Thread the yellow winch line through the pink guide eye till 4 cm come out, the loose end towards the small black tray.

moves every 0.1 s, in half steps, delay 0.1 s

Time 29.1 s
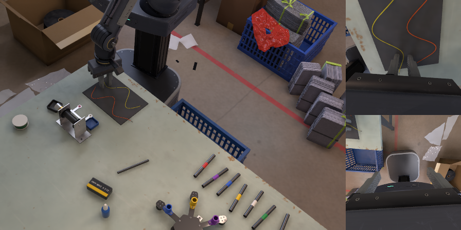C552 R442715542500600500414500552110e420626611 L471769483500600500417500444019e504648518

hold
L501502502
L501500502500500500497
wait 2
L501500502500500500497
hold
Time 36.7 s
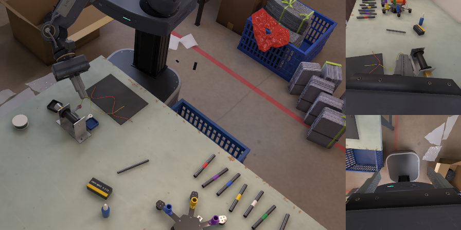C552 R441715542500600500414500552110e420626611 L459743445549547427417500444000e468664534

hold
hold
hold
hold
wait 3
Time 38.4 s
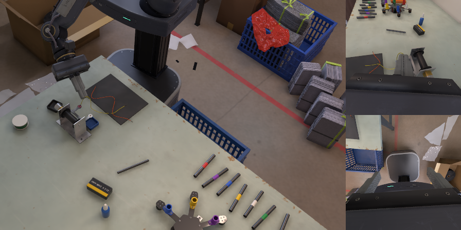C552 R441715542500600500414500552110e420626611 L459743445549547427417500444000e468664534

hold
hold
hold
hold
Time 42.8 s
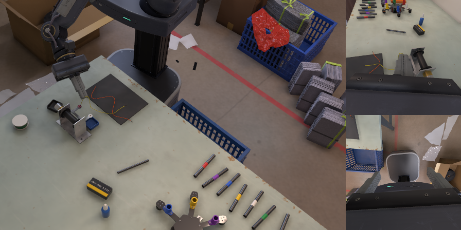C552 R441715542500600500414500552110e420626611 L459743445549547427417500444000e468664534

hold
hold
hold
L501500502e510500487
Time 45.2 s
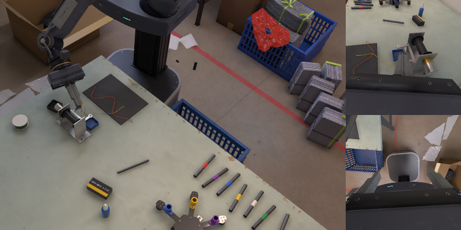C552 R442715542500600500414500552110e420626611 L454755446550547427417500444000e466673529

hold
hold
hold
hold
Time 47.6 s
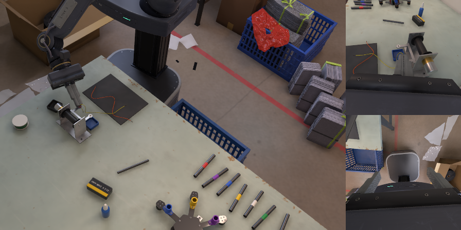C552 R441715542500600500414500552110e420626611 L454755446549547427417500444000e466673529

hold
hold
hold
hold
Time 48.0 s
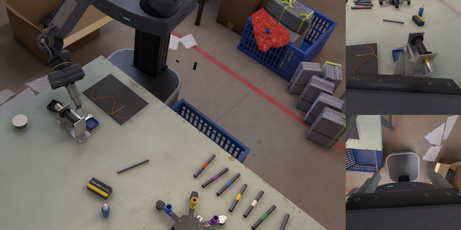C552 R441715542500600500414500552110e420626611 L454755446549547427417500444000e466673529

hold
hold
hold
hold
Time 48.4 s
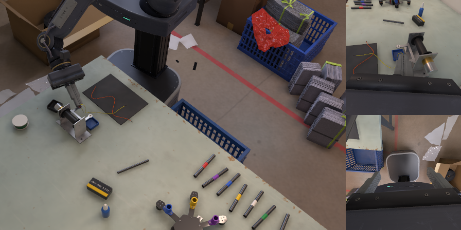C552 R441715542500600500414500552110e420626611 L454755446549547427417500444000e466673529

L501498502500500500513
hold
hold
hold
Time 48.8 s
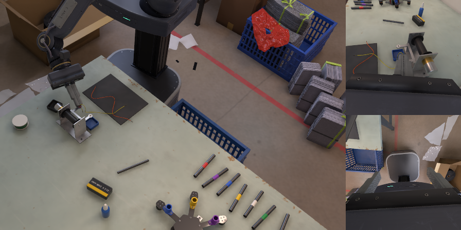C552 R441715542500600500414500552110e420626611 L454755446550547427417500444000e466673529

hold
hold
hold
hold
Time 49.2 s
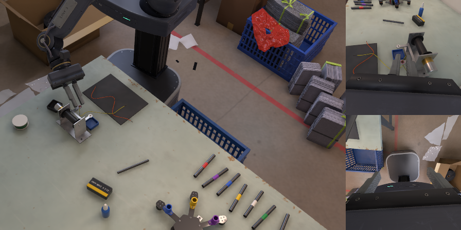C552 R441715542500600500414500552110e420626611 L454755446550547427417500444013e466673529

hold
hold
hold
hold
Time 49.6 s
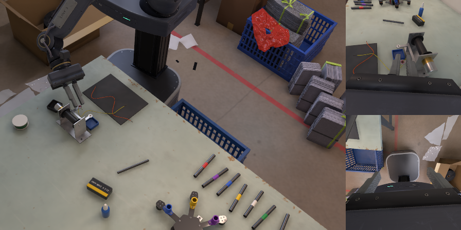C552 R441715542500600500414500552110e420626611 L454755446550547427417500444013e466673529

hold
hold
hold
hold
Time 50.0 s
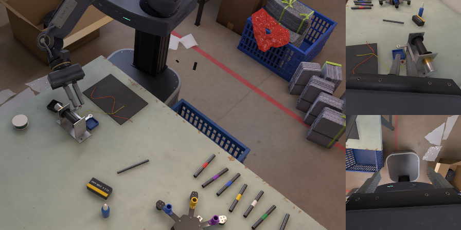C552 R441715542500600500414500552110e420626611 L454755446550547427417500444013e466673529

hold
hold
hold
hold
L491498518e505498496
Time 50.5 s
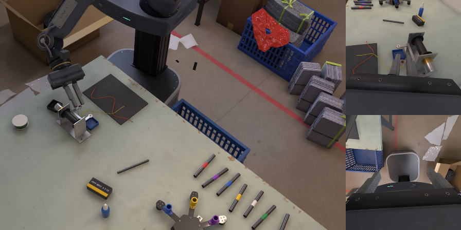C552 R441715542500600500414500552110e420626611 L454755446550547427417500444013e466673529

L483498533e507494496
L486508533505502503500e509492495
L492522525512506508503
L500538513520508514500
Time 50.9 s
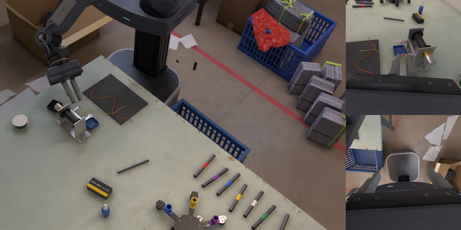C552 R441715542500600500414500552110e420626611 L451756451548550428416500445013e468671528

L505546506526510515505
L508540501522508513500
L507528496516506510500
L509518492508504506500
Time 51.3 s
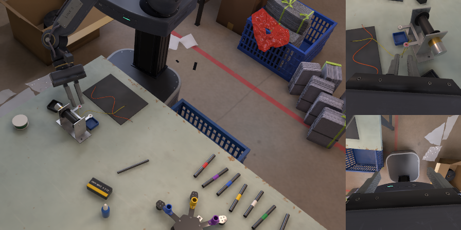C552 R442715542500600500414500552110e420626611 L452765452538565434413500450018e474670523

L511514488
L506508492
hold
hold
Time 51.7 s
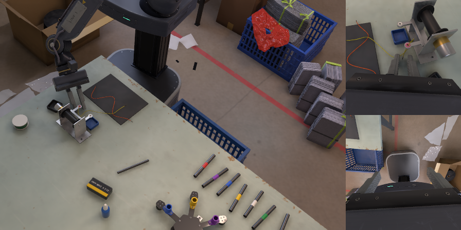C552 R442715542500600500414500552110e420626611 L453768450536567435413500451018e474671521

L501498502500500500497
L501498502500500500496
hold
L503498500500500500497
hold
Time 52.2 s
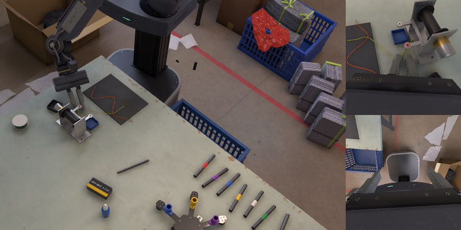C552 R442715542500600500414500552110e420626611 L454768450536567435413500451011e474671521

L501498502500500500497
hold
L501498502500500500497
L501498502
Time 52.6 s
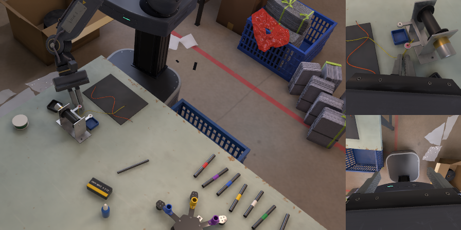C552 R442715542500600500414500552110e420626611 L454767450536567435413500451001e474670521

hold
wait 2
L490498503504500502500
L478500505507500505500
L474500506511500507500
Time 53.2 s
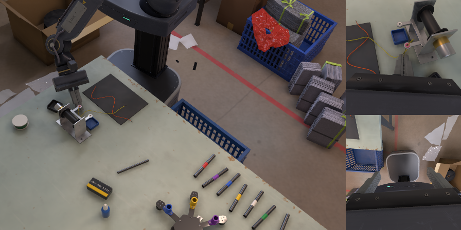C552 R442715542500600500414500552110e420626611 L452767450535569436413500452000e475671521

L477500507511500507500
L478498505510500505500
L481500506507500505513
L488500505
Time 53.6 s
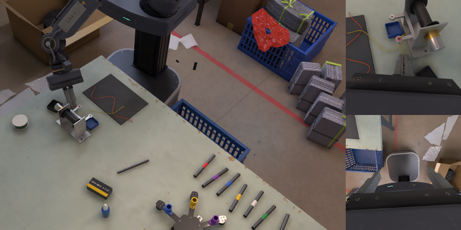C552 R442715542500600500414500552110e420626611 L447768451533574442413500451000e476672519

L497498503501500502500
hold
hold
hold
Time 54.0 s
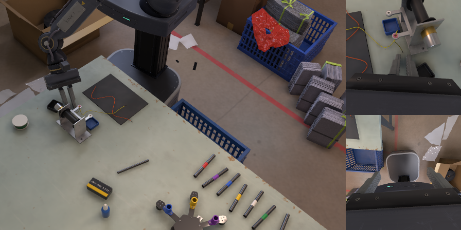C552 R442715542500600500414500552110e420626611 L446768452532576443413500451013e476672519

L498486510
L491472521500500500506
L486456527
L485442529500500500515
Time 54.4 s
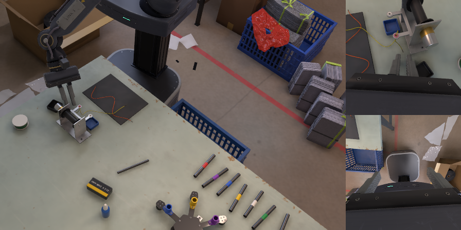C552 R442715542500600500414500552110e420626611 L444764454532576443413500451013e476668521

L485432529
L486432527500500500520
L490444522
L493460516
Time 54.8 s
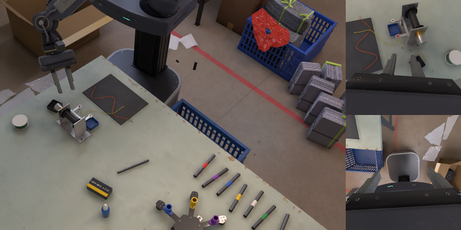C552 R442715542500600500414500552110e420626611 L441750460531576443412500452033e478660526

L498478510
hold
hold
hold
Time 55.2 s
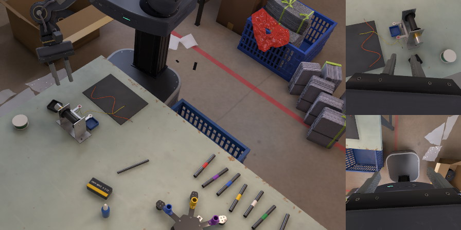C552 R441715542500600500414500552110e420626611 L440746461532576443413500451033e479658527

hold
hold
hold
hold
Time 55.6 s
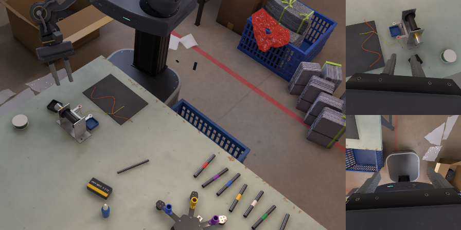C552 R441715542500600500414500552110e420626611 L440746461532576443413500451033e479658527

hold
hold
hold
hold
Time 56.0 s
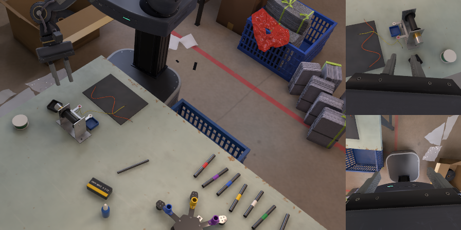C552 R441715542500600500414500552110e420626611 L440747461532576443413500451033e479658527

done
